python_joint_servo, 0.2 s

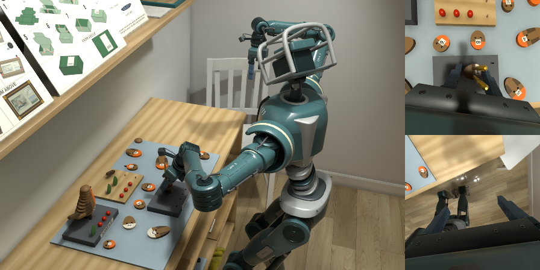R joints 4 123 30 119 -45 99 -139, 287 -302 1187, 0 0 -100, 0 -100 0, 110. L joints 96 81 -108 136 -122 65 59, 400 290 926, 47 -4 -88, -8 -100 0, 48. Torso joints 383. Base. Camera -300 1431 1979, 37 -76 -53, -89 -45 2
right.servo_j([0.064, 2.142, 0.529, 2.081, -0.777, 1.726, -2.425])
right.gripper.move(0.110)
left.servo_j([1.676, 1.405, -1.883, 2.376, -2.133, 1.132, 1.027])
left.gripper.move(0.048)
torso.move(0.383)
base.move(0.000, 0.000, 0.000)

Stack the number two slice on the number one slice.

left.servo_j([1.743, 1.420, -1.809, 2.391, -2.009, 1.210, 0.978])
left.gripper.move(0.058)
